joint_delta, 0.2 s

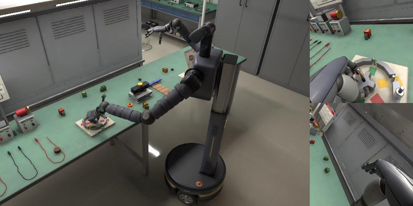R joints 79 57 -36 128 62 -91 39, 499 -221 1245, 43 0 -90, 87 27 41, 96, tips 15 -12 123, 21 106 124, 4 106 125, -13 107 122, -28 104 102. L joints 44 36 -32 59 46 -48 34, 711 372 830, 15 -34 -93, -92 -40 0, 17, tips 15 -24 124, 15 -68 125, 7 -45 63, -10 -43 56, -22 -41 51. Torso joints 702. Base. Camera -210 1504 1997, 30 -75 -59, -93 -38 1

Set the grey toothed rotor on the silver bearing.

R500500500500500500500500 L501500500501500498500503t500502500i500498500m500500500r500500500l500500500 B500500500
